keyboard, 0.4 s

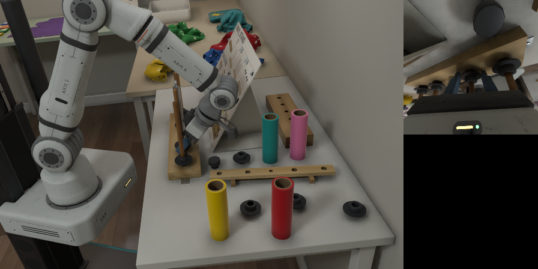R -105 581 892, -55 80 23, -38 1 -92, 48. Camera 623, -5 53 85, 100 9 0

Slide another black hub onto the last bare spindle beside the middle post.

> q1 z12
